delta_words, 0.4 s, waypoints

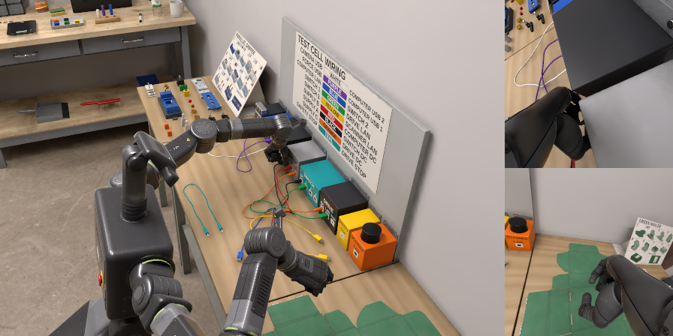R 140 941 799, 4 97 25, 99 0 -16, 8, tips 18 30 107, 18 64 108, 7 43 74, -10 41 66, -22 39 60. L 122 1153 1577, 25 94 -24, 45 -34 -83, 1, tips 17 -35 106, 19 -56 107, 7 -45 63, -10 -43 56, -22 -42 51. Base. Camera 1183, 0 59 81, 100 0 0

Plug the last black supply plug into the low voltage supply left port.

R right 1 away 1 tipaway 0t500500500i500500500m500500500r500500500l500500499 L right 2 down 1 away 1 tipaway 0 open 5t501504501i500496499m500500500r500500500l501501501 B500500500
